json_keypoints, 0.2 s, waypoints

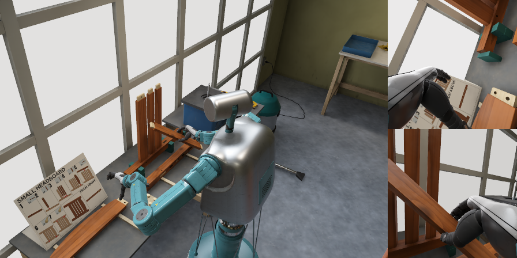R 499 -197 222, 67 31 -67, 67 -65 37, 39, tips 15 20 124, 20 74 126, 4 74 125. L 559 311 163, 38 27 -88, -88 39 -26, 96, tips 15 21 118, 21 -114 119, 4 -115 121. Base. Camera -385 1175 1474, 40 -70 -59, -84 -53 6
{"right": {"points": [418.1, -233.4, 302.9, 479.2, -177.7, 211.2, 518.3, -215.5, 233.0], "thumb": [15.2, 20.3, 124.4], "index": [20.3, 73.7, 125.6], "middle": [4.4, 74.2, 125.1]}, "left": {"points": [513.2, 278.7, 269.1, 507.9, 333.8, 147.8, 610.3, 288.8, 178.4], "thumb": [14.9, 21.1, 118.3], "index": [20.9, -114.2, 119.2], "middle": [4.1, -114.7, 120.8]}, "base": [0.0, 0.0, 0.000]}

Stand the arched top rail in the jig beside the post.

{"right": {"points": [418.5, -242.5, 319.1, 498.1, -190.5, 242.7, 522.8, -223.1, 259.0], "thumb": [19.1, 57.4, 111.2], "index": [19.8, 48.2, 118.3], "middle": [4.9, 60.8, 121.1]}, "left": {"points": [529.4, 337.4, 255.7, 507.9, 380.0, 131.2, 616.4, 346.8, 155.2], "thumb": [14.8, 21.2, 118.2], "index": [20.9, -114.1, 119.7], "middle": [4.1, -114.8, 120.7]}, "base": [0.1, 0.0, 0.000]}
